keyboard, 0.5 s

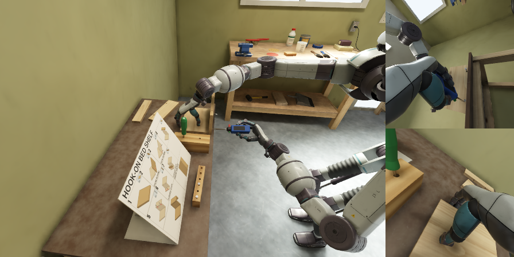R -16 700 921, 13 99 -2, -98 13 12, 93, tips 21 1 153, 30 114 154, 6 114 154. L 283 721 881, -99 1 13, -11 51 -85, 27, tips 7 -34 150, 32 -73 152, 6 -90 155. Base. Camera 727, 1 62 78, 100 -1 0

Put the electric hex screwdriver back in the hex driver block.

R> x15 L> d2 s1 i2 x15 thumb 5 -1 0 index 0 1 -1
